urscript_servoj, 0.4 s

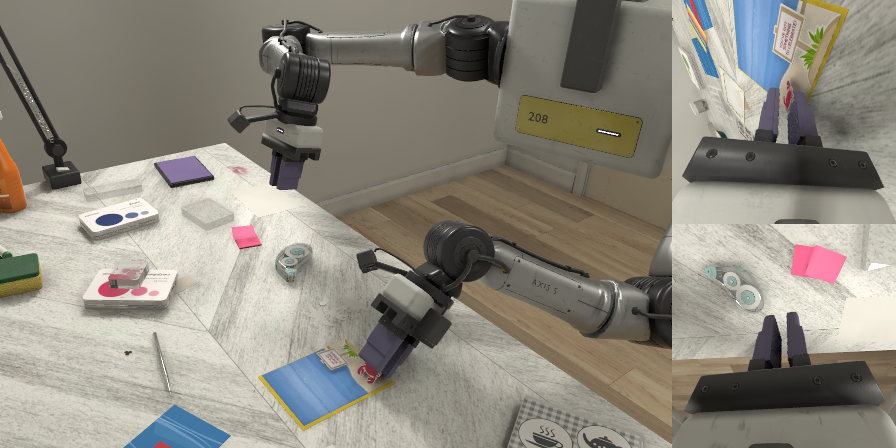R joints 75 72 -73 124 75 -89 -117, 451 -359 119, 23 -6 -97, -22 -97 0, 11. L joints 44 2 -46 86 11 -76 121, 638 -38 27, 67 -21 -71, -67 22 -71, 14. Torso joints 273. Base. Camera 1163 271 551, -71 -52 -48, -60 80 2
servoj([1.3036, 1.2553, -1.2699, 2.1573, 1.3103, -1.5496, -2.0346]) # right
rq_move(226) # right
servoj([0.7721, 0.0434, -0.8014, 1.5051, 0.1930, -1.3284, 2.1197]) # left
rq_move(217) # left
set_torso([0.273])
set_base([0.000, 0.000, 0.0000])

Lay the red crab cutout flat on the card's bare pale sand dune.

servoj([1.3034, 1.2556, -1.2700, 2.1584, 1.3103, -1.5497, -2.0338]) # right
servoj([0.7501, 0.0594, -0.8015, 1.5611, 0.1819, -1.3491, 2.1274]) # left
set_base([0.000, 0.000, -0.0001])
